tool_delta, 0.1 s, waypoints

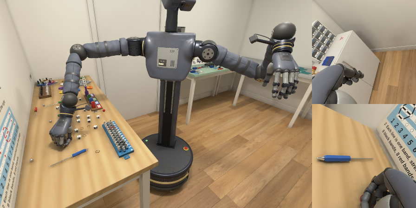R -418 534 561, 0 100 -7, -10 -7 -99, 0, tips 17 41 107, 19 52 108, 6 43 74, -10 40 66, -21 39 60. L 448 210 547, 0 100 0, 25 0 97, 96, tips 15 12 123, 21 -106 124, 4 -106 125, -13 -107 122, -28 -104 102. Base. Camera 530, 1 47 89, 100 -3 0

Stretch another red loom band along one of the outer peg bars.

R500500498500500499501t501505498i501495497m500500497r500500497l501500497 L500500499 B500500500
